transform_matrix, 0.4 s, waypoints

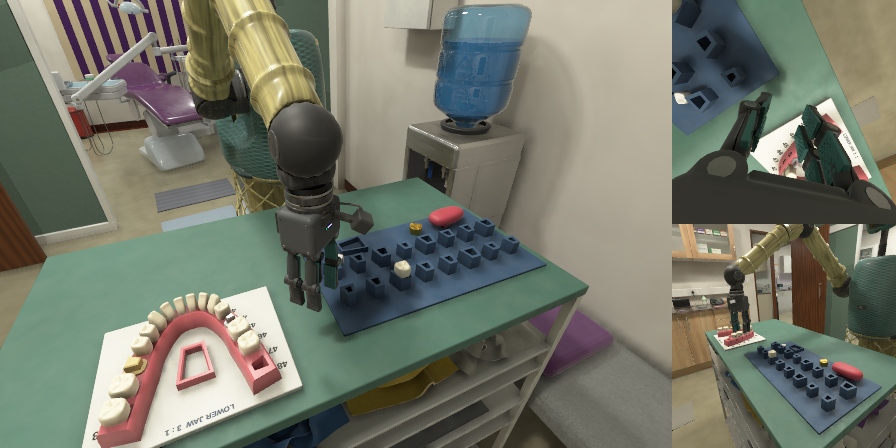R 890 -220 122, 0 -1 -100, 61 -79 1, 42. Base. Camera 1250 -351 478, -76 36 -54, 44 90 -2
matrix: 0.794 0.607 0.004 0.890 0.607 -0.794 -0.008 -0.220 -0.002 0.009 -1.000 0.122; gripper: 0.042
base: 0.000 0.000 0.000

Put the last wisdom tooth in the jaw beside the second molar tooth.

matrix: 0.421 0.907 -0.001 0.867 0.907 -0.421 0.000 -0.090 -0.001 0.000 -1.000 0.122
